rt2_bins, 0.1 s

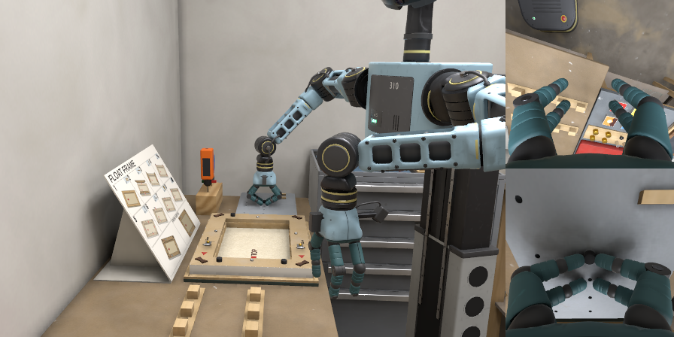R 277 -535 -7, 1 2 -100, -96 29 0, 11, tips 19 -13 109, 19 14 109, -19 12 109, -19 -12 109. L 391 336 137, 0 0 -100, 0 100 0, 59, tips 18 38 131, 19 -38 131, -19 -38 131, -19 38 131. Base. Camera 716 1031 503, -24 -95 -22, -97 24 1

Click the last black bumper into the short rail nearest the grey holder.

0 128 128 128 128 128 128 224 128 128 128 128 128 128 128 127 128 128 129 128 128 128 128 128 128 128 119 128 128 128 128 128 128 128 128 128 128 128 128 128 128 128
